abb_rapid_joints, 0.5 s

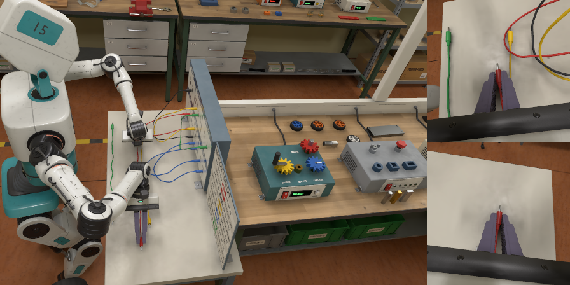R joints 114 74 -130 130 -109 105 -23, 296 -459 17, -13 -56 -82, -98 22 0, 11. L joints 103 -11 -115 83 -81 99 -14, 408 36 17, 12 56 -82, 98 -21 0, 11. Torso joints 317. Base. Camera 116 -1151 1204, 37 63 -68, 91 -39 13
T_ROB_R: MoveAbsJ [114.0,74.1,-130.5,129.7,-109.5,105.1,-22.9], vmax, fine, tool0;
T_ROB_R: g_MoveTo 10.6;
T_ROB_L: MoveAbsJ [103.0,-10.8,-115.1,83.3,-81.0,98.6,-13.8], vmax, fine, tool0;
T_ROB_L: g_MoveTo 11.0;
Set_torso [316.9];
Set_base [0.0,0.0,0.0];

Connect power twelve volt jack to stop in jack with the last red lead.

T_ROB_R: MoveAbsJ [117.5,74.1,-126.9,130.8,-104.6,109.8,-23.8], vmax, fine, tool0;
T_ROB_R: g_MoveTo 0.0;
T_ROB_L: MoveAbsJ [106.9,-8.0,-112.4,87.4,-80.0,99.9,-14.6], vmax, fine, tool0;
T_ROB_L: g_MoveTo 0.0;
Set_base [0.2,0.0,0.0];
